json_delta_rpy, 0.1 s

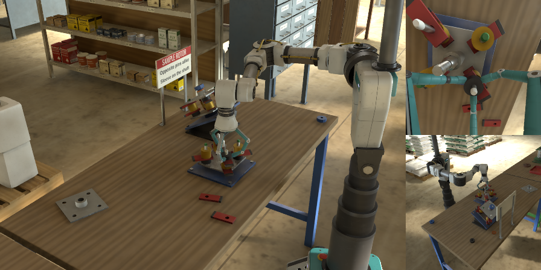R 502 3 67, -2 2 -100, -73 68 3, 33, tips 0 -22 166, 20 12 167, -20 12 166. Base. Camera 317 1476 988, 16 -86 -48, -98 -18 -1

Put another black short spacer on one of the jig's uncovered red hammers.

{"arm": {"grip": 0.10, "thumb": {"thumb_x": 0.0, "thumb_y": -4.6, "thumb_z": 2.3}, "index": {"index_x": 7.5, "index_y": 4.0, "index_z": 4.9}, "middle": {"middle_x": -7.4, "middle_y": 3.6, "middle_z": 4.4}}}
